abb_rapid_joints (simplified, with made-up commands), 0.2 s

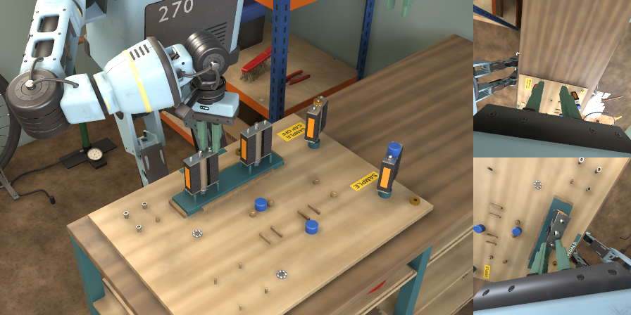R joints 80 42 -72 120 77 -100 128, 379 -168 989, 0 0 -100, -81 -59 0, 15. L joints 102 53 -64 104 96 -114 -37, 436 298 1176, 0 0 -100, 100 1 0, 32. Torso joints 499. Base. Camera 1187 -723 1762, -61 47 -64, 61 79 0
T_ROB_R: MoveAbsJ [79.9,41.8,-72.4,120.3,76.9,-100.3,128.5], v10, fine, tool0;
T_ROB_R: g_MoveTo 15.2;
T_ROB_L: MoveAbsJ [101.6,52.9,-64.4,103.9,96.4,-114.4,-36.8], v10, fine, tool0;
T_ROB_L: g_MoveTo 31.8;
Set_torso [499.4];
Set_base [0.0,0.0,0.0];

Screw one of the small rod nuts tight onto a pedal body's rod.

T_ROB_R: MoveAbsJ [81.7,42.1,-73.1,120.5,78.4,-100.0,102.9], v40, fine, tool0;
Set_base [0.0,-0.1,0.0];
